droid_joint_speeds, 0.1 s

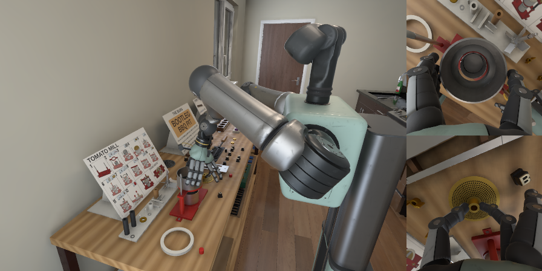R joints 100 50 -126 102 -61 1 -25, 503 -320 25, 0 0 -100, -97 25 0, 16, tips 0 -18 144, 23 92 138, 0 16 146, -23 94 136. L joints 119 -20 -120 89 -67 15 -43, 496 -98 154, 29 19 -94, 54 -84 -1, 126, tips 0 74 145, 23 -72 147, 0 -74 147, -23 -72 147. Torso joints 811. Base. Camera 154 705 676, 31 -88 -36, -94 -33 1

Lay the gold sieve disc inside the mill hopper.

[0.00, 0.00, 0.00, 0.00, 0.00, 0.00, 0.00, 0.99, 0.000, 0.000, 0.000, 0.000, -0.014, 0.010, 0.000, 0.000, 0.000, 0.000, -0.016, 0.004, 0.00, 0.00, 0.00, 0.00, 0.00, 0.00, 0.00, 0.00, 0.000, 0.000, 0.000, 0.000, -0.010, 0.003, 0.000, 0.000, 0.000, 0.000, 0.000, 0.000, 0.000, 0.000, 0.000, 0.00]
